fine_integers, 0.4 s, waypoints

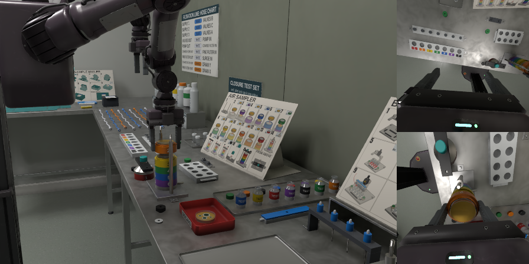R 395 -117 151, 0 0 -100, 100 -9 0, 71. L 435 271 366, 0 0 -100, 0 -100 0, 110. Base. Camera 22 -1150 454, 42 88 -23, 90 -43 1
39488,-11690,15070,23162,21175,11,7112,43492,27106,36564,31406,-9,-40,11000,0,0,0

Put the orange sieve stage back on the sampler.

39482,-11642,14054,23163,21154,11,6163,43485,27101,36572,31405,-9,-16,11000,-17,6,-1
